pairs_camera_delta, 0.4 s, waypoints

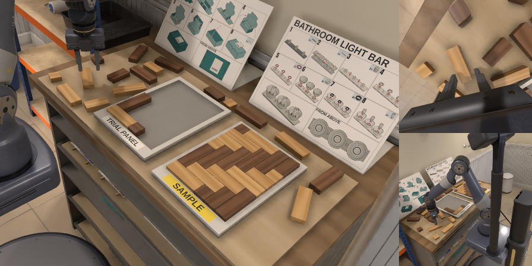R -353 -213 1235, -7 76 65, 97 -9 22, 43. Base. Camera 741, 8 -76 -65

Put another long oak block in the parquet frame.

position x=-15 y=-4 z=+11 rotation rx=+0.9 ry=-4.5 rz=-3.4 | base forward=+0 left=+0 turn_left=+0.0
